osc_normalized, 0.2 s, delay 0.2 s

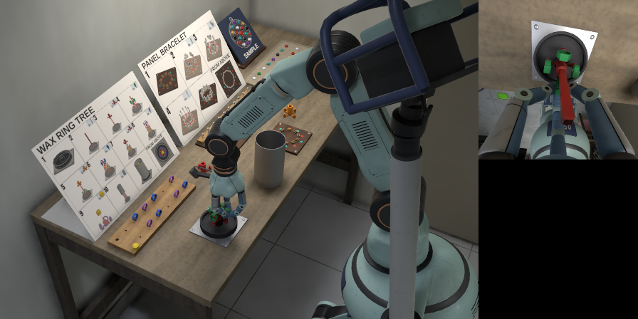R 377 35 75, -5 -1 -100, -46 -89 4, 3, tips 0 -10 146, 9 4 147, -8 4 147. Base. Camera -63 1022 1186, 29 -70 -65, -92 -39 1

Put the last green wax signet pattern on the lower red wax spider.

[0.000, 0.002, -0.017, -0.004, 0.009, -0.051, 0.99, 0.000, 0.000, 0.000, 0.000, 0.000, 0.000, 0.000, 0.000, 0.000, 0.000, 0.000, 0.000]
